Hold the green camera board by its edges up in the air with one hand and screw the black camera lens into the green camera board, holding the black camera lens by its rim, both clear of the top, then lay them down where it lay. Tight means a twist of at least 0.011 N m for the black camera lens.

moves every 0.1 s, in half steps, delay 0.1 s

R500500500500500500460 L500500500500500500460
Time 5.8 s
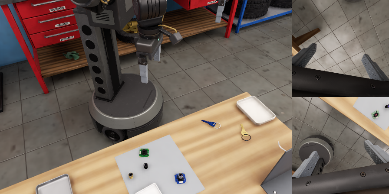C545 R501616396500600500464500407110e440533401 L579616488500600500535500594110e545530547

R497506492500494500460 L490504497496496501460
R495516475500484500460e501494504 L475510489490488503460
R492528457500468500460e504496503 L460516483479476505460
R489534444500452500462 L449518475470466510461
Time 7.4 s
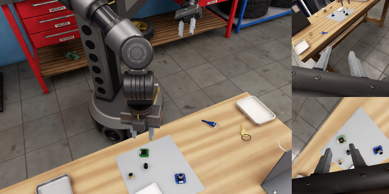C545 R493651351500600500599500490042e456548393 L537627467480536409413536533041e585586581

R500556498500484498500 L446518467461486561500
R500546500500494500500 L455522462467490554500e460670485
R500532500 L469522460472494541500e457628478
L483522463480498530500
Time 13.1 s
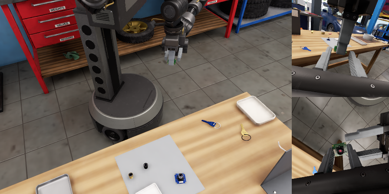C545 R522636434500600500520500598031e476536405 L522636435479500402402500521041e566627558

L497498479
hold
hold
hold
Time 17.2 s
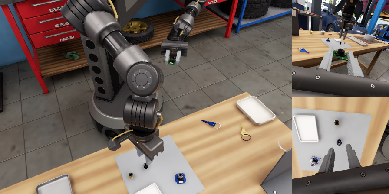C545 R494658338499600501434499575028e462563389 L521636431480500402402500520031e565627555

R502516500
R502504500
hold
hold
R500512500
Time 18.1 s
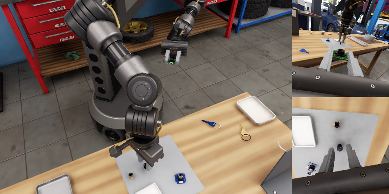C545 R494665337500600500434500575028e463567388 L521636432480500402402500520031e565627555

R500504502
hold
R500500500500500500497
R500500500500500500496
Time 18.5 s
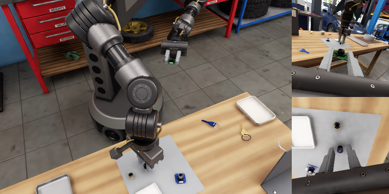C545 R494666337500600500434500575028e463567388 L521636432480500402402500520031e565627555

hold
R500498500500500500497
R500498500
R500500500500500500497
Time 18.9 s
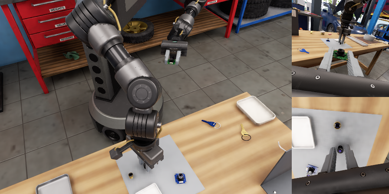C545 R494666337500600500434500575021e463567388 L521636432480500402402500520031e565627555

R500500502
R500498502500500500497
hold
R500500500500500500497
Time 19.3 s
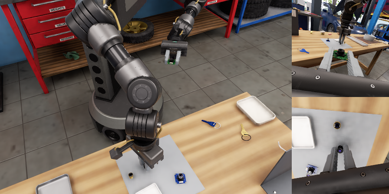C545 R494666337500600500434500575015e463567388 L521636432480500402402500520031e565627555

hold
hold
hold
R500500500500500500497
R500500500500500500496
R500500500500500500508
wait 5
R500484500498500500505
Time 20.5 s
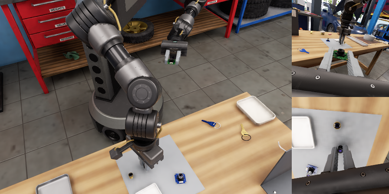C545 R494666337500600500434499575013e463567388 L521636432480500402402500520031e565627555

R500466502
R501442506
R504428513500498500500
R510424532502496500500
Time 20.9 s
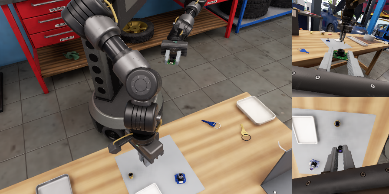C545 R494656338500600499433501575013e461560389 L521636432479500402402500521031e565627555

R515430554502490500500
R522444578500476500500
R526456594500460500500
R531464611502444502500e475452519
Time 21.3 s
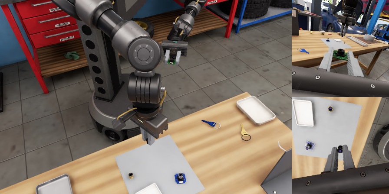C545 R498644352501600499422501563013e455548393 L521636432479500402402500521031e565627555

R534464620502432502500e485452522
R536464626502422500500
R537462628502416500500
R537462630502414500500
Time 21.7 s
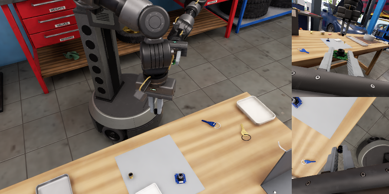C545 R506636377500600499401500516013e453538398 L521636432479500402402500521031e565627555

R537464628502414500500
R533468615502426500500
R531470603502436500500
R529472597502444500500e544432566
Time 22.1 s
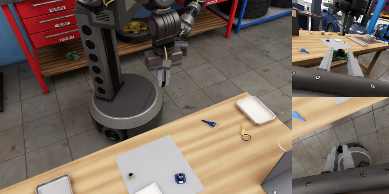C545 R512630400500600499407500464013e457528406 L521636432480500402402500520031e565627555

R531472601500450500500e551422584
R529470603500458500500e538446564
R527472598502472500500e523482525
R525482588504484501500e520502505
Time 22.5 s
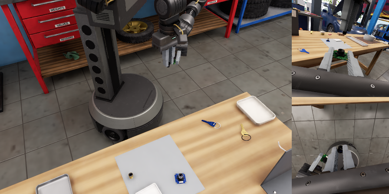C545 R518624421500600499421499438013e465517418 L522635432480499402402500520031e565627555

R524496580e529512496
R521510567e534522488
R513522540e529532476
R504528515e518536470
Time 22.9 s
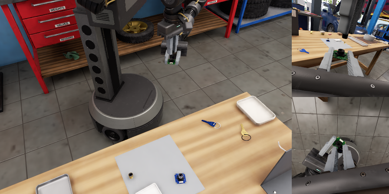C545 R522625434500600500423500436013e472521416 L522636432480499402402500520031e565627555

R500520502e507528475
Re502516486
hold
hold
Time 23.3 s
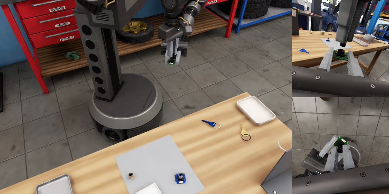C545 R522627434500600500423500436013e472524412 L521636432480500402402500520031e565627555

hold
hold
R500508498e503510492
R500514500e506520485
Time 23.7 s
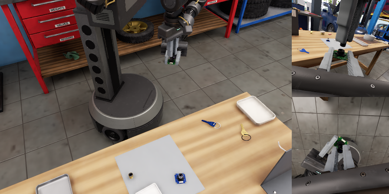C545 R522628434500600500423500436013e473525412 L521636432480500402402500520031e565627555

R498516500e506522485
R500512500e504518486
R500508500e504518486
R500506500e502516488
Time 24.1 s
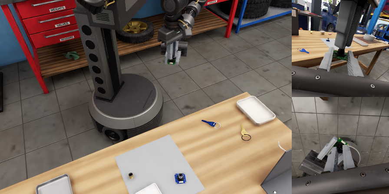C545 R522631434500600500423500436013e474529409 L522636432480500402402500520031e565627555

Re501510492
hold
hold
hold
R500502500498548500507e502520486
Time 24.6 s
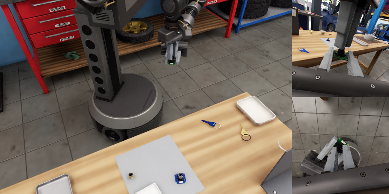C545 R522631434500600500423500436013e474530408 L521636431480500402402500520031e565627555

R500502500498598500500
R500502500500626500500e500516488
R500502500500628500500
R500502500500626500500
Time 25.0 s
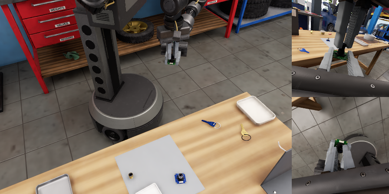C545 R522631434500600500400500496013e474533406 L521636431480500402402500520031e565627555

R500502500500628500500e499504496
R500502500500626500500
R500502500500628500500
R500500500500628500500e501506496
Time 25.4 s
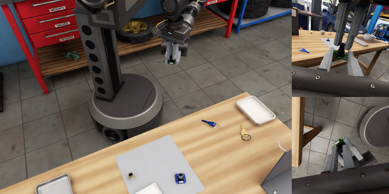C545 R522631434500600500434500575013e474534406 L521636431480500402402500520031e565627555

R500500500498628500500
R500502500498628500500
R500502500500626500500
R500502500500626500500e499508494
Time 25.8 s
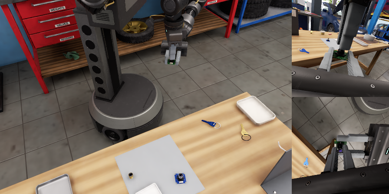C545 R522631434500600500517500599013e474534405 L521636431480500402402500520031e565627555

R500502500500628500500
R498502500500626500500
R500502500498626500500
R500500500498626500500e503504496
